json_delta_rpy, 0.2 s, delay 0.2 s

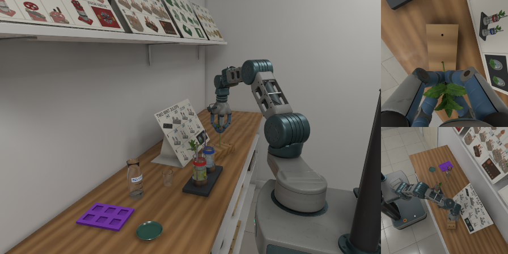R 421 -530 146, 4 -3 -100, 33 -94 4, 0, tips 0 -7 157, 9 0 157, 0 12 156, -9 0 157. Base. Camera 148 696 564, 32 -90 -31, -94 -33 -2

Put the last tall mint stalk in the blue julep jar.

{"arm": {"position": {"x": -0.2, "y": 0.1, "z": 27.1}, "rotation": {"roll": 0.1, "pitch": 0.2, "yaw": 0.0}, "ring": {"ring_x": 1.1, "ring_y": 0.0, "ring_z": -1.1}}}
